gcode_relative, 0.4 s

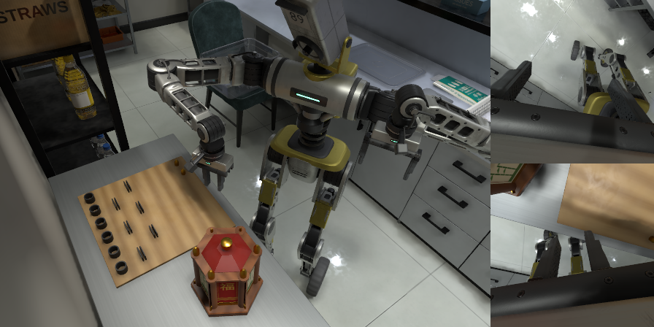R 398 -161 218, 1 1 -100, 4 -100 -1, 35. L 220 271 355, 0 0 -100, 0 -100 0, 110. Base. Camera 1013 260 1010, -64 -33 -69, -48 88 3

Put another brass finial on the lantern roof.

T1 G91 G1 X-48.1 Y-82.1 Z-29.7
